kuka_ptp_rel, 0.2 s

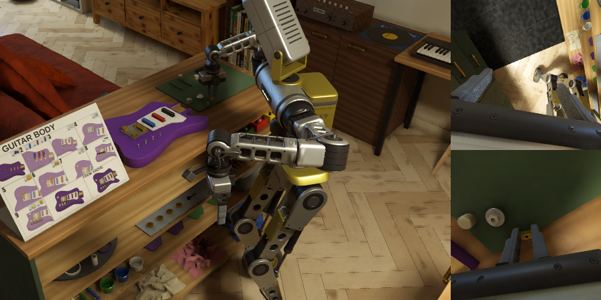R joints 80 121 -99 124 -96 72 81, 192 -490 39, 0 0 -100, -97 -23 0, 19. L joints -15 112 23 99 111 -93 17, 379 432 236, 0 0 -100, 0 -100 0, 110. Torso joints 424. Base. Camera 633 1447 1189, -21 -78 -59, -97 23 4

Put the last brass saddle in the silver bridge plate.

R: PTP_REL {A1 1.28, A2 -0.97, A3 5.53, A4 0.13, A5 3.14, A6 5.89, A7 0.21}
R: GRIP(0.0)
L: PTP_REL {A1 -0.10, A2 0.35, A3 0.19, A4 -0.35, A5 0.32, A6 -0.14, A7 -0.15}
SET_torso({t1 -2.5})
